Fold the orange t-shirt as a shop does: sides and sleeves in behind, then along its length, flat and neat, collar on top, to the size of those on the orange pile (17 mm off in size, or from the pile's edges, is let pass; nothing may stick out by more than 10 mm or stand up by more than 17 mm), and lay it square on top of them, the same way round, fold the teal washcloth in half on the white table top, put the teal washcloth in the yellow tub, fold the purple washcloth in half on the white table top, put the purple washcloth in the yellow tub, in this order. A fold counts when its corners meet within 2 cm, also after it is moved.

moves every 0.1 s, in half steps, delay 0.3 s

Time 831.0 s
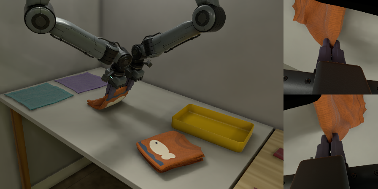C524 R486632558474594521427466560008e559533496 L466632533473594521573534440007e413537479

R495484504497500496500 L496486503497500496500
R495480504497500496500 L495482504496502495500
R495478504496500495500 L494476504496502495500
R495476504496500494500 L494474504496500495500
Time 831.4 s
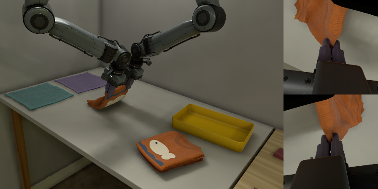C524 R486629558475595520426468559008e560533496 L465630533475595520574532441007e412537477

R494472504495500493500 L495472504496500494500
R495468502495500493500 L496468503495500493500
R496464500495500493500 L495464502492500494500
R498464499493502492500 L496464500495500493500
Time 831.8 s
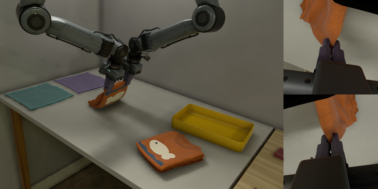C524 R485625559478596518425472560008e559533497 L464625534479596517575528440007e410537474

R498462499493502492500 L496462500495502493500
R496460498493502492500 L496462498493502492500
R500460496493502492500 L499462497493502492500
R502462492493502492500 L499460493494502495500
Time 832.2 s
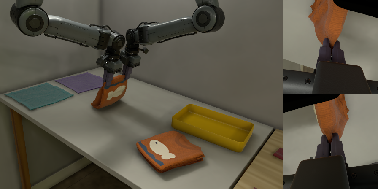C524 R484616559485598513425480562008e560534499 L463616534485598512576519438007e409538466

R504462484493502492500 L500460487494502495500
R506460479495504493500 L503460481493504492500
R512462472495506493500 L506462474495506493500
R515464467495506493500 L507464472494506495500
